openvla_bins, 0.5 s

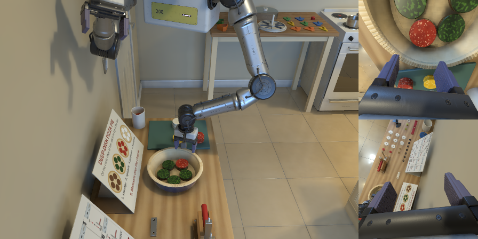R -202 -242 852, 4 99 -15, -85 -5 -53, 94. L 29 122 1415, -1 80 60, -95 -19 24, 69. Base. Camera 1044, 1 -80 -60

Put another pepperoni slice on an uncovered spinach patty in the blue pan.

128 128 128 128 128 128 255 161 85 187 128 72 87 189 128 128 128
